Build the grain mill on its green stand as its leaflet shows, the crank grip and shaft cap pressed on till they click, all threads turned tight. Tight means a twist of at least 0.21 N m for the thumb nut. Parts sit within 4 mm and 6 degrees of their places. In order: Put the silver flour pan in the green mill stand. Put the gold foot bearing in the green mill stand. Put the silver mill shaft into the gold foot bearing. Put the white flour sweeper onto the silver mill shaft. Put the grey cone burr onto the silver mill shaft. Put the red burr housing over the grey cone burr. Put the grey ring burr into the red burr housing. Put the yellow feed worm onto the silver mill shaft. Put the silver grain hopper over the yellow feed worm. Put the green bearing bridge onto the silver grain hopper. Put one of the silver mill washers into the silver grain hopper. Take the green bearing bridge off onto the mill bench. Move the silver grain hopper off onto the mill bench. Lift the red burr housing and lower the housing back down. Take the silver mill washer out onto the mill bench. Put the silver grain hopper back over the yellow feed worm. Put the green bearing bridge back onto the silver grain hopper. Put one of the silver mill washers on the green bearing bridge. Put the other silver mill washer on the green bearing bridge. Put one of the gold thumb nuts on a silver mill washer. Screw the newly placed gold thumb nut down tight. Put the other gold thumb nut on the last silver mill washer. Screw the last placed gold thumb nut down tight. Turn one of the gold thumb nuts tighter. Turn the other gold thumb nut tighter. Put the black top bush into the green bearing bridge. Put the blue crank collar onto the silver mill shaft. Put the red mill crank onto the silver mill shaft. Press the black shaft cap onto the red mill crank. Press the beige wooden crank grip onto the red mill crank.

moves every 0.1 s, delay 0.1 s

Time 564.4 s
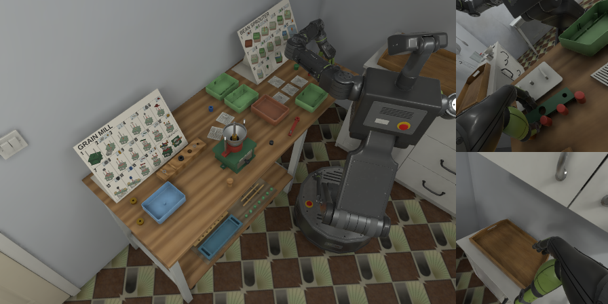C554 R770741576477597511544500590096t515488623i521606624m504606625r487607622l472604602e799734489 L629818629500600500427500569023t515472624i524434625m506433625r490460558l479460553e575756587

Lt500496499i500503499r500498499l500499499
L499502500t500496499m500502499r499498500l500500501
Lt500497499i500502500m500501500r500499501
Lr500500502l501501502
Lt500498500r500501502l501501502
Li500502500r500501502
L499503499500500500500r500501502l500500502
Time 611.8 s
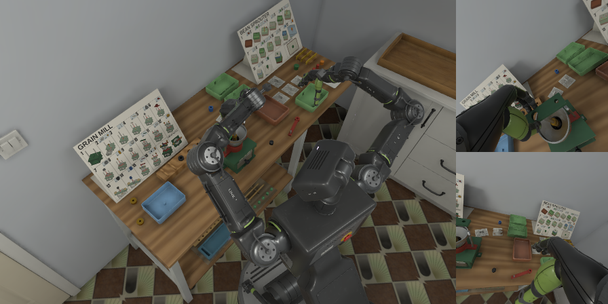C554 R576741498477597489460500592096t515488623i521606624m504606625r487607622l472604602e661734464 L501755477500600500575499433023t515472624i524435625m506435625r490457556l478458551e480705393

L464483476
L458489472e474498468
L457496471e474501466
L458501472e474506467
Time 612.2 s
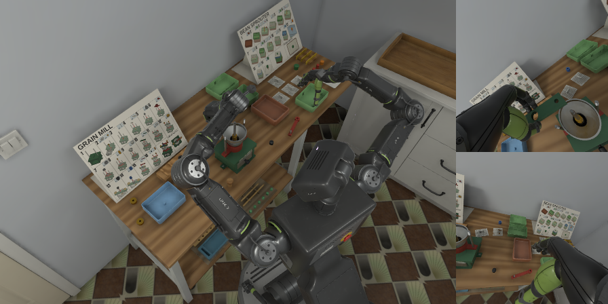C554 R576741498477597489460500592096t515488623i521606624m504606625r487607622l472604602e661734464 L485750466501600500575499433023t515472624i524435625m506435625r490457556l478458551e470703382

L464511476e477511473
L472523481e480513479
L480535486
L486544491
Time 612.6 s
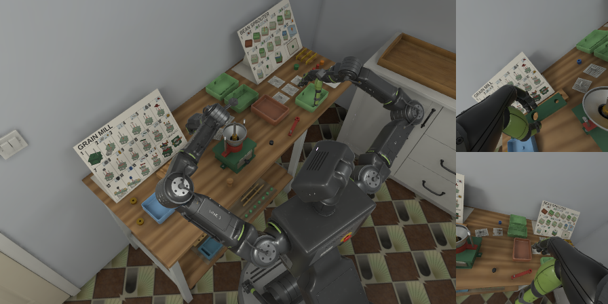C554 R576741498477597489460500592096t515488623i521606624m504606625r487607622l472604602e661734464 L470757457501600500575499433023t515472624i524435625m506435625r490457556l478458551e460707369

L489551493
L491551493e489519499
L491551493e490519500
L490550493e490522501
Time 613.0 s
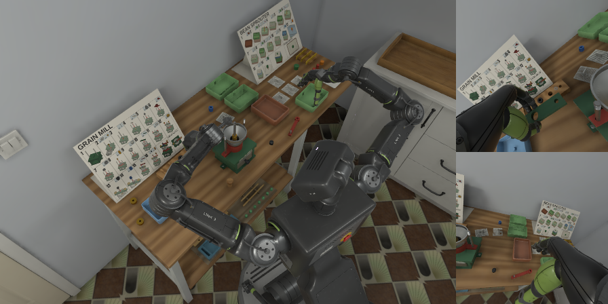C554 R576741498477597489460500592096t515488623i521606624m504606625r487607622l472604602e661734464 L466779454501600499574499433023t515472624i524435625m506435625r490457556l478458551e454716368

L490551493e491524503
L491550493e492524503
L492544494e494522504
L494536495e495518503
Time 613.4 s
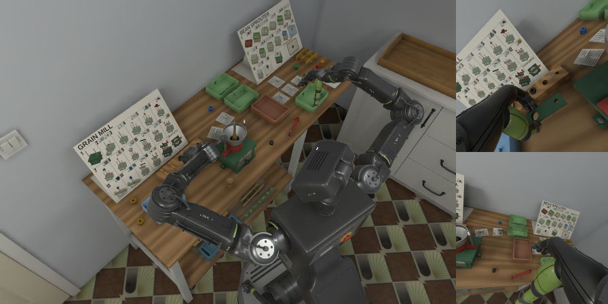C554 R576741498477597489460500592096t515488623i521606624m504606625r487607622l472604602e661734464 L462800452501600499574499433023t515472624i524435625m506435625r490457556l478458551e450726369

L496523496t501480494
L498509498
hold
L500498499
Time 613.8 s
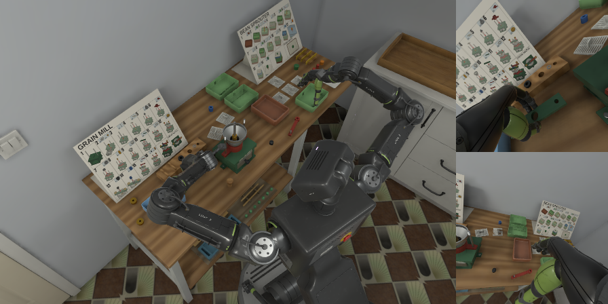C554 R576741498477597489460500592096t515488623i521606624m504606625r487607622l472604602e661734464 L460811451501600499574499433023t515472624i524435625m506435625r490457556l478458551e448732369

hold
L500501499
L500505499501500500500
L499509499
L499511498501500500500
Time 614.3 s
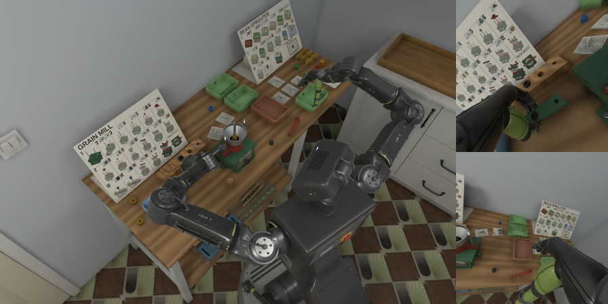C554 R576741498477597489460500592096t515488623i521606624m504606625r487607622l472604602e661734464 L460813451501600500574500433023t515472624i524435625m506435625r490457556l478458551e448733370

L500510498
L500507499501500499500
L500505499
L500503499
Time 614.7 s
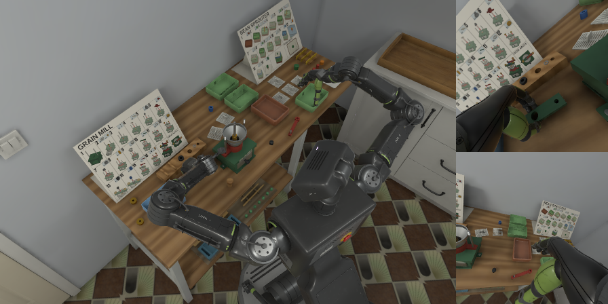C554 R576741498477597489460500592096t515488623i521606624m504606625r487607622l472604602e661734464 L460817450501600501574500433023t515472624i524435625m506435625r490457556l478458551e448736370

L500502499
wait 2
Lt501489498i499505499m500505499
Lt500501500i500501500m500501500
L500500499t500502500i500498500m500498500
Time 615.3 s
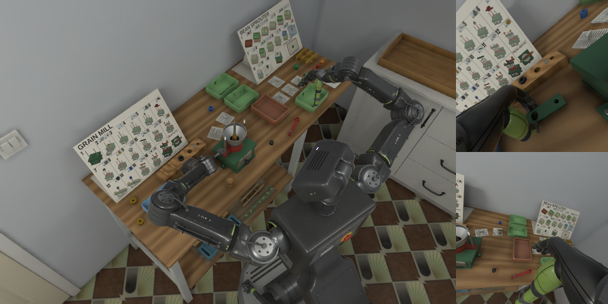C554 R576741498477597489460500592096t515488623i521606624m504606625r487607622l472604602e661734464 L460818451501600501574500433023t515473625i524434626m506434626r490457556l478458551e447736370

Lt500504500i500496500m500496500
Lt500507500i500492500m500492500r500501502l500501501
Lt500507500i500494500m500492500r501503503l500500503
Lt500507500m500493500r500502506l501501503
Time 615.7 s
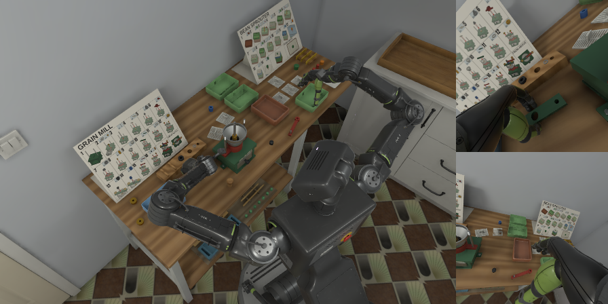C554 R576741498477597489460500592096t515488623i521606624m504606625r487607622l472604602e661734464 L460818451501600501574500433034t515478624i524428626m506429625r490458557l478459552e447736370

Lr500501504l501502506
Lm501497500
Lm501499500r500500502l500500503
Lt500499500m500501500r500500504l501500502
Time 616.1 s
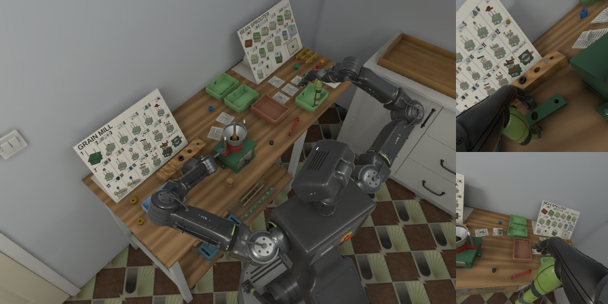C554 R576741498477597489460500592096t515488623i521606624m504606625r487607622l472604602e661734464 L460818451501600501574500433042t515482624i524427626m506424625r490460562l478461558e447736370

Lt501493499i500503499m500503499
Lt501484497i499507498m500507498r500499499l501500499
L500497499t502477495i499511498m500509498r500500497l500500497
L499490499t499505501i500497501m500500501r500500502l500500501
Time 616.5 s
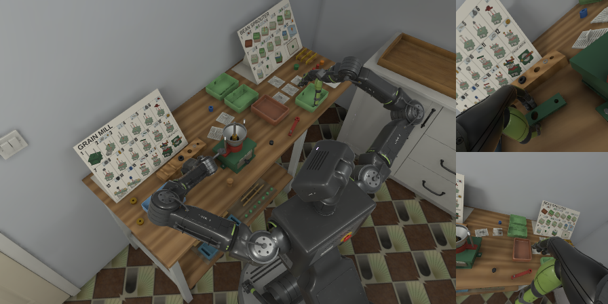C554 R576741498477597489460500592096t515488623i521606624m504606625r487607622l472604602e661734464 L460818451501600501574499433032t516475623i523430624m506427624r490460565l479461559e447737370

L500482499t499511502i501495501r500500502l500500502e502489498
L500479499t499513502i500495501m500496502r500500502
L500487499t500505500i500498500m500498500r500500501l500500501
L500495499t501500500
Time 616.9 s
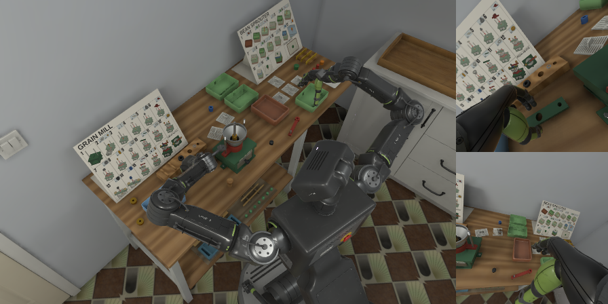C554 R576741498477597489460500592096t515488623i521606624m504606625r487607622l472604602e661734464 L460812451501600501575500433040t514481625i524426626m507426626r490460565l479460559e448733369

L500499499
Lt500498500
L500499499t498512500i497487500m497487501
Lt496520501i497488501m498483502
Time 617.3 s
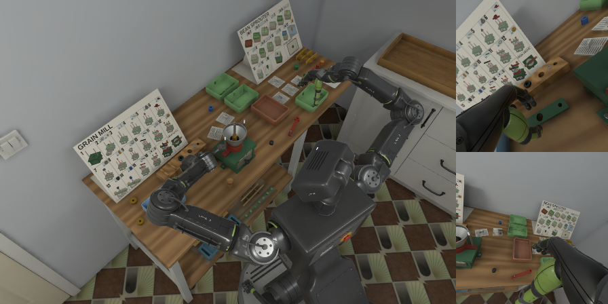C554 R576741498477597489460500592096t515488623i521606624m504606625r487607622l472604602e661734464 L460811451501600501575500433039t515480624i524426625m507426625r490460566l478461560e448732369

Lt496524499i498483499m498483501
Lt496520497i500483498m500483500
Lt497519495i501483497m500483498
Li501488498m500483497
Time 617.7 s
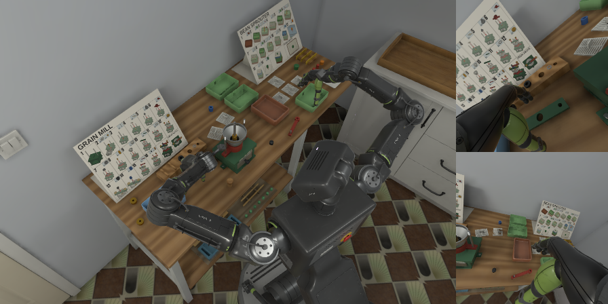C554 R576741498477597489460500592096t515488623i521606624m504606625r487607622l472604602e661734464 L460811451501600501574500433090t510508623i521403624m504402626r490460566l478461560e448732369

Li500492499m500485497
Li500494499m500489498
Li500494498m500493499
Li501493497m500493499
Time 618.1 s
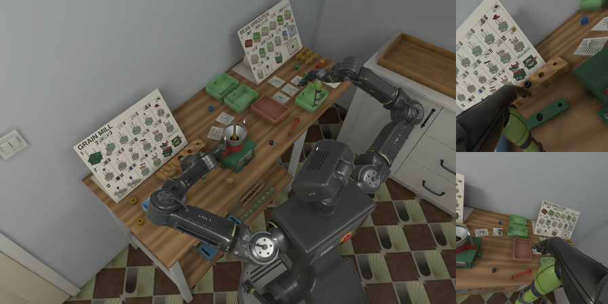C554 R576741498477597489460500592096t515488623i521606624m504606625r487607622l472604602e661734464 L460811451501600501574500433096t509518620i522392623m504386624r490460566l478461560e448732369

Lm500492498
Lm499491497
Li500498500m500496499
L502495500m500502501
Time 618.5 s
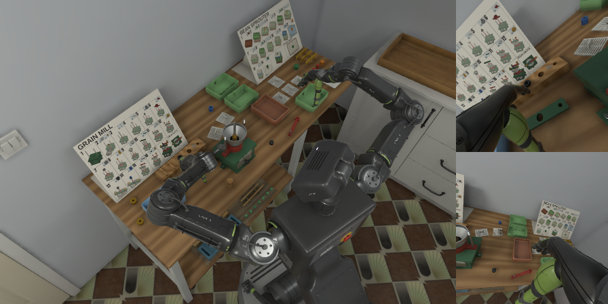C554 R576741498477597489460500592096t515488623i521606624m504606625r487607622l472604602e661734464 L460811451501600501575500433096t509518620i523385620m504375621r490460566l478461560e448732369

L508486503i500498499m500504501
L514476508m500504501
L520468511
L524463514e513479515
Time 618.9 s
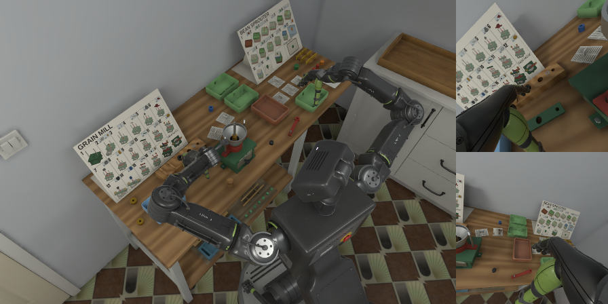C554 R576741498477597489460500592096t515488623i521606624m504606625r487607622l472604602e661734464 L464804453501600501575500433096t509518620i523383619m504379623r490460566l478461560e449730370

L526461516e516477517
L526462516e518479518
L527464516499500500500
L529463517
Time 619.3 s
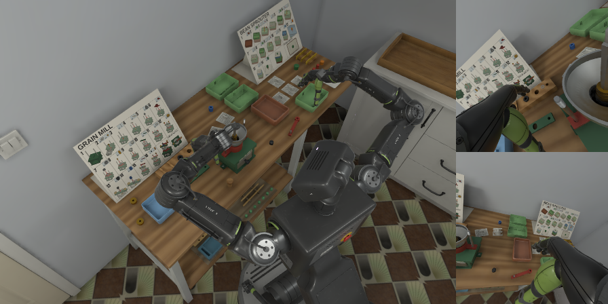C554 R576741498477597489460500592096t515488623i521606624m504606625r487607622l472604602e661734464 L476788461501600501575500433096t509518620i523383619m504380623r490460566l478461560e455721377

L529464518
L529464517
L529464517
L528464516500500501500e527483517
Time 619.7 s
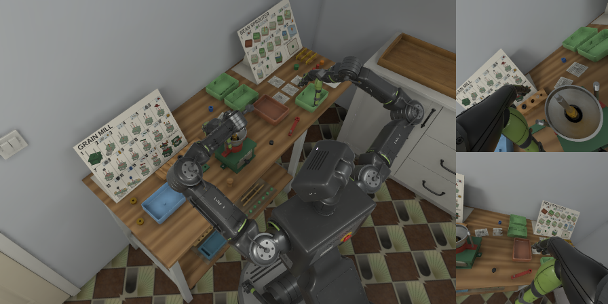C554 R576741498477597489460500592096t515488623i521606624m504606625r487607622l472604602e661734464 L489773469501600500575499433096t509518620i523383619m504380623r490460566l478461560e465714386

L527464516e529484517
L525466515e527487515
L520472512
L514480508
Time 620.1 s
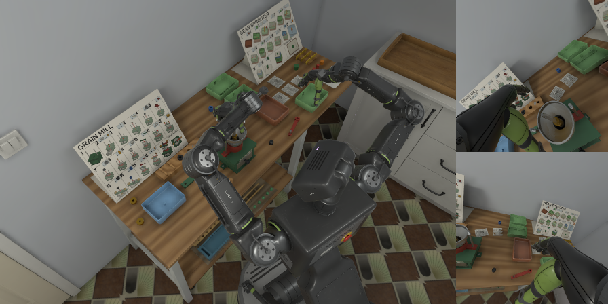C554 R576741498477597489460500592096t515488623i521606624m504606625r487607622l472604602e661734464 L500758477500600500575500433096t509518620i523383619m504380623r490460566l478461560e477707393

L506490503
L501496499
hold
hold
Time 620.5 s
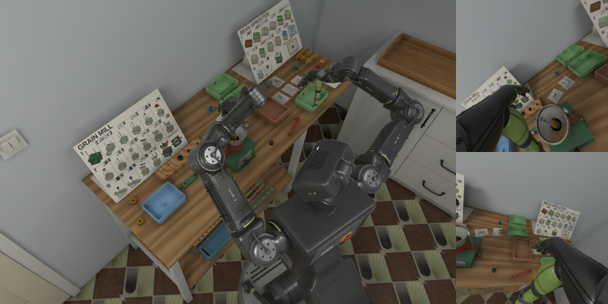C554 R576741498477597489460500592096t515488623i521606624m504606625r487607622l472604602e661734464 L503754478500600500575500433096t509518620i523383619m504380623r490460566l478461560e481706395

hold
L500507499
L500514499
L499520499
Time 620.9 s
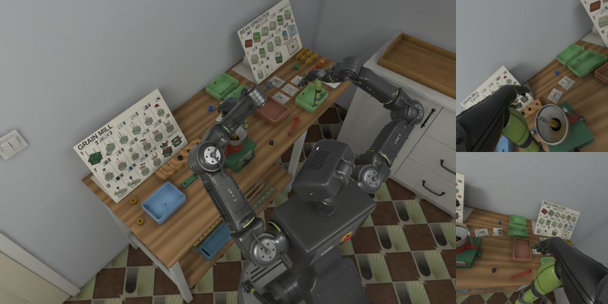C554 R576741498477597489460500592096t515488623i521606624m504606625r487607622l472604602e661734464 L503756478500600500575500433096t509518620i523383619m504380623r490460566l478461560e480706395

L499523499500501500500
L500524498
L500524498e499507504
L500521499
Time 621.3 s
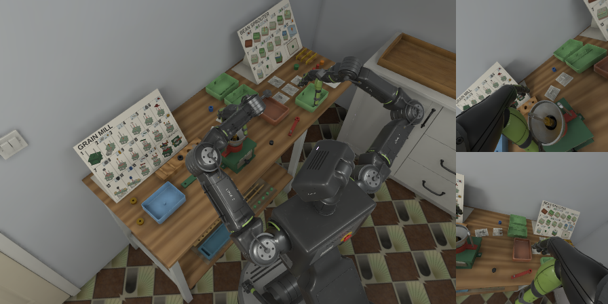C554 R576741498477597489460500592096t515488623i521606624m504606625r487607622l472604602e661734464 L503765478500600500574500433096t509518620i523383619m504380623r490460566l478461560e478710397

L501520499
L500517498
L499513498
L499509499
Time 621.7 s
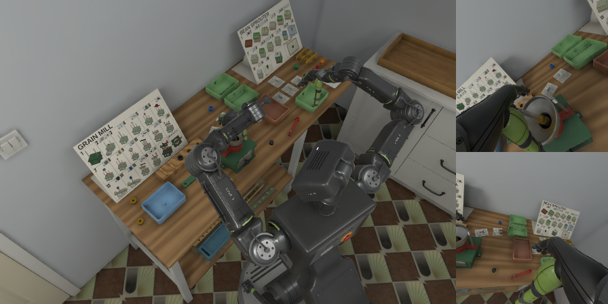C554 R576741498477597489460500592096t515488623i521606624m504606625r487607622l472604602e661734464 L503774478500600500574500433096t509518620i523383619m504380623r490460566l478461560e478713398

L500506499
hold
hold
hold
L500499498t506490504i501522507m502519503
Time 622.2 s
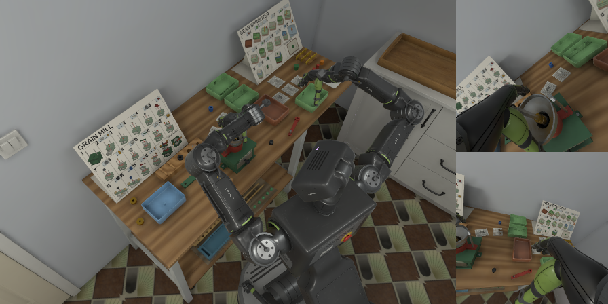C554 R576741498477597489460500592096t515488623i521606624m504606625r487607622l472604602e661734464 L503778478500600500574500433096t509518620i523383619m504380623r490460566l478461560e477715399

hold
L499499498
Lt502499501i500504501m501505500
L500499498m501504500
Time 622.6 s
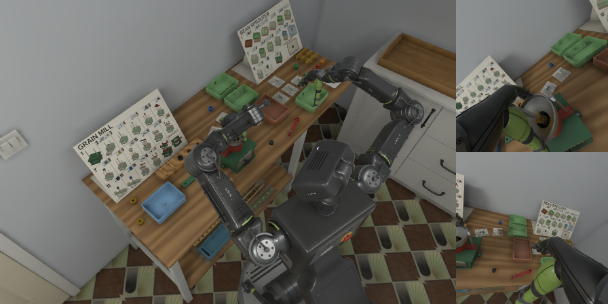C554 R576741498477597489460500592096t515488623i521606624m504606625r487607622l472604602e661734464 L503778478500600500574500433096t514513623i524399624m506398626r490460566l478461560e477715399

Lt501494502i500505501m500501500
Lt500483504i499510502m500505500r500500498l500500498
Lt500474505i499514502m500510500r500500497l501500497
Lt500472505i499516503m500512501r500500497
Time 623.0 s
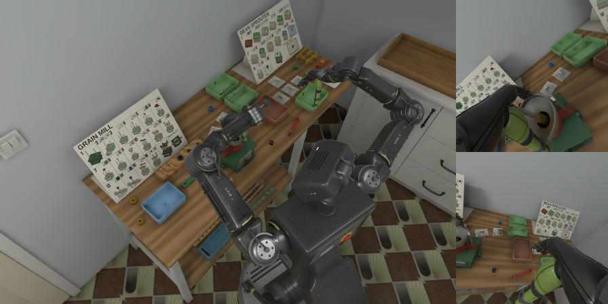C554 R576741498477597489460500592096t515488623i521606624m504606625r487607622l472604602e661734464 L503778478500600500574500433096t515512623i524399625m506399625r490460565l478461559e477715399

L499497499i499517502r500500497l501499497
L499495499r500500497
L500492499r500500497l500500498
L500489498i499516502m500511500r500500497l500500498
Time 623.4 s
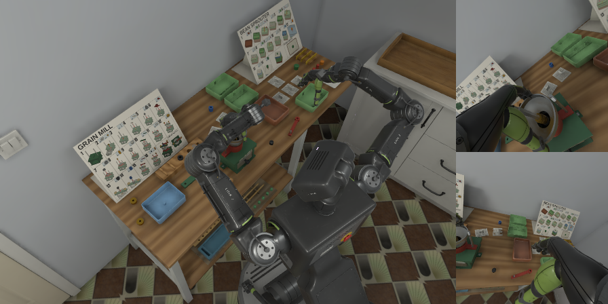C554 R576741498477597489460500592096t515488623i521606624m504606625r487607622l472604602e661734464 L503777478500600500574500433096t514511623i524400625m506400626r490460561l479460556e477715398

L500486498
L499483498r500499497l500499498
L499482499e504491497
L500482499
